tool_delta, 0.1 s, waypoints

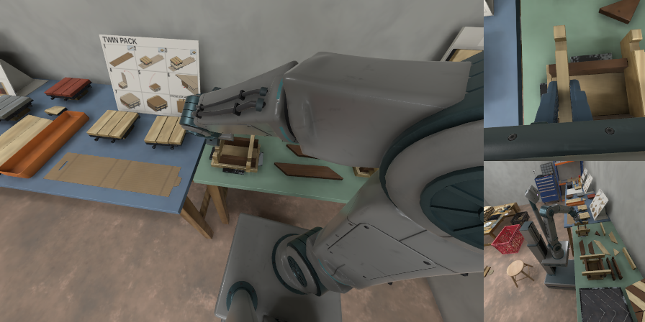R -70 413 385, 7 84 54, 99 1 -15, 14. Base. Camera 1320, 0 83 56, 100 0 0

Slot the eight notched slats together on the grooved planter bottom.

R495499507500500500486 B500500500
